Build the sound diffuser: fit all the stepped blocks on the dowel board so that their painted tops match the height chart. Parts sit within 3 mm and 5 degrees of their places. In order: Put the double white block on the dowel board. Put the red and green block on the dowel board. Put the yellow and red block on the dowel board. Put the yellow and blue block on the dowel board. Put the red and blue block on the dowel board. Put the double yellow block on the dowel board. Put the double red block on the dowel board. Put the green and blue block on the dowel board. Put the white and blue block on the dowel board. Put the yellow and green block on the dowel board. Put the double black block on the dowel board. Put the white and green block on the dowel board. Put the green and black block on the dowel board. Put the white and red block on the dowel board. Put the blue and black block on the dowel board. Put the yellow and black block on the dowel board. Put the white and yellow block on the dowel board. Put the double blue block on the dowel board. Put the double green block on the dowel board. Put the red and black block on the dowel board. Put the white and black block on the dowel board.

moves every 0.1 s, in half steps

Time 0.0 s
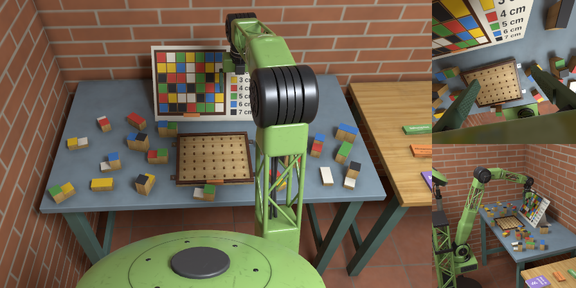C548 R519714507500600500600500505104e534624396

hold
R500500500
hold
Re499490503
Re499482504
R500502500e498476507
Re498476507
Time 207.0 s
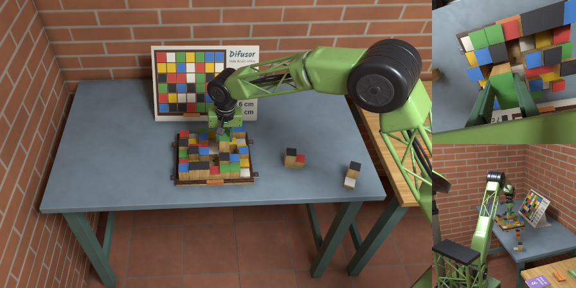C548 R507741467500600500400500495034e589621409

hold
hold
R500502500
R500504500
R500508500
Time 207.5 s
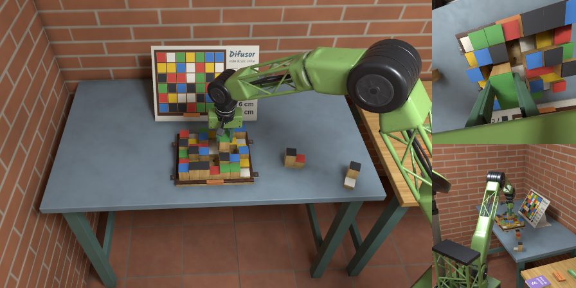C548 R507741467500600500400500495034e589621409

R500510500
R500512500
R500512500
R500512500
R500512500
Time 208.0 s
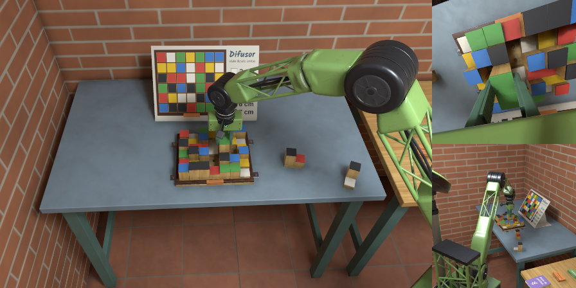C548 R507744467500600500400500495034e588622409

R500512500
R500510500
R499510498
R499512498
R499512498
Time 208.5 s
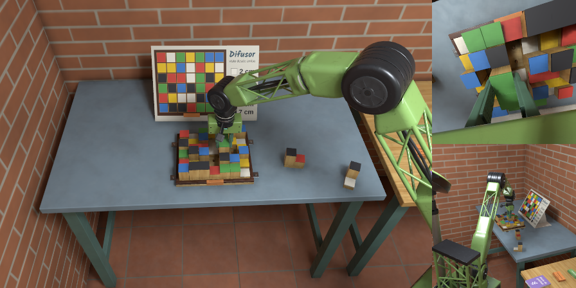C548 R507747467500600500400500495034e587623410

R501510497
R501510497
R499510498
R500512500
R500510500
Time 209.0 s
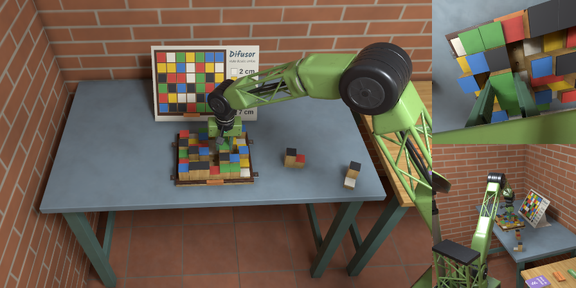C548 R507751467500600500400500495034e586624411

R500510500
R500510500
R500512500
R501512502
R503510501
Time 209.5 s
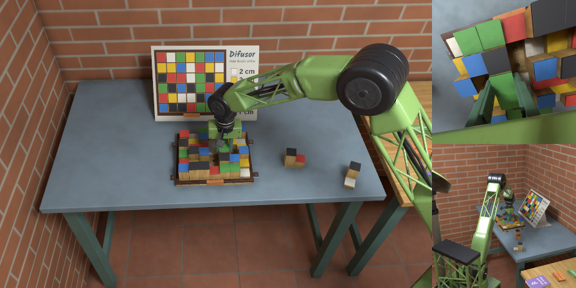C548 R507754467500600500400500495034e585625411

R503510501
R502512499
R500512500
R498510501
R496510501
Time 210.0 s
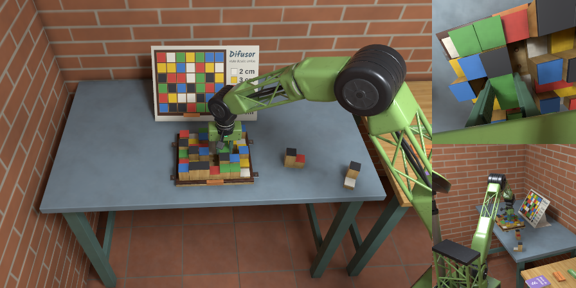C548 R507757467500600500400500495034e584626412

R498512501
R500510500
R500510500
R500510500
R500510500
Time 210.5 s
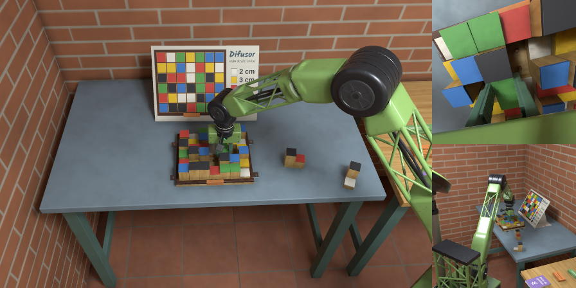C548 R507760467500600500400500495034e583628413

hold
R500502500
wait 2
R500502500500500500510
R500502500500500500509
hold
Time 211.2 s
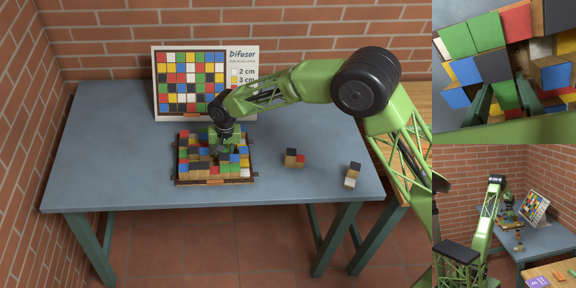C548 R507760467500600500400500495043e583628413

hold
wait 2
R500478500
R502452499500502500500
R513426500500510500500
R528420501500522500503
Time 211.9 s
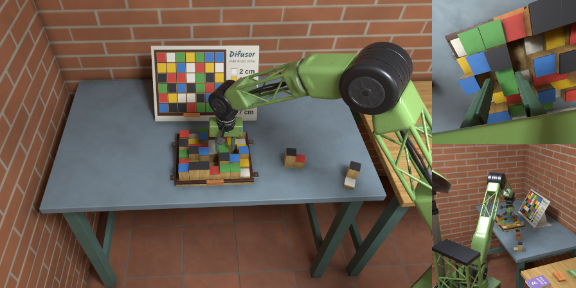C548 R508751467500600500400500498043e587624411

R557440500500544500500
R583470497500566500504
R597492499499578498500
R597496499499578498500
R597498499500578500500
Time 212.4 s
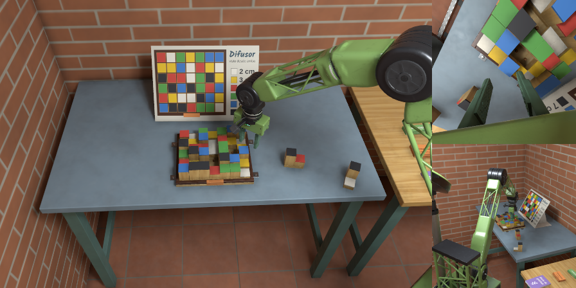C548 R532743466500600500420500560047e602611407

R596498497500578500503
R597496499500578500500
R597498499497578499500
R597500499497576499500
R590506499499574498500
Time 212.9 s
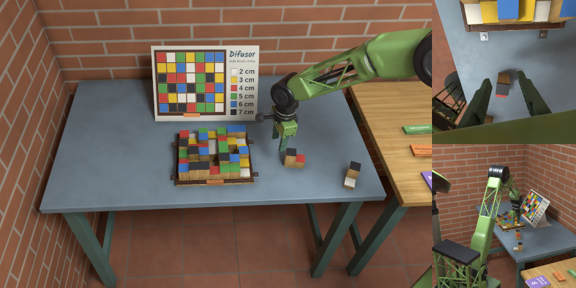C548 R558743465500600500480500598050e618602405

R580512498499564498500
R565516499500552500500
R540524499500532500500
R516530499499514498500
R503524501
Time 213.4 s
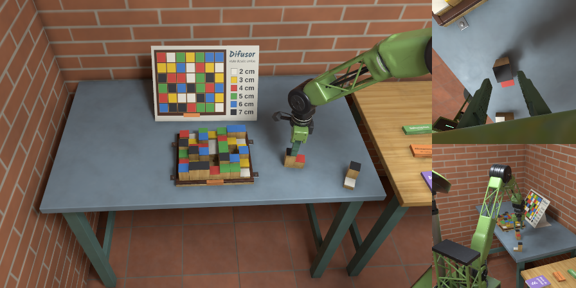C548 R569749465500600500513500599050e624600407

hold
hold
hold
R497520499
R497536499
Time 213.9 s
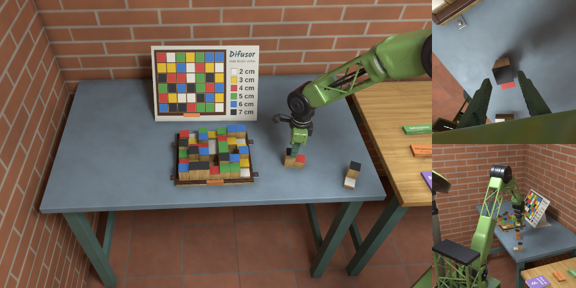C548 R569751465500600500513500599050e622601408

R497542499
R500532500
R500518500
hold
hold
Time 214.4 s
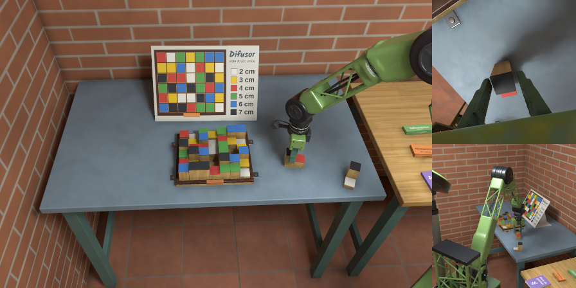C548 R569757465500600500513500599050e619604411

R500500500500500500460
R500502500500500500460
R500500500500500500460
R500500500500500500460
R500500500500500500490
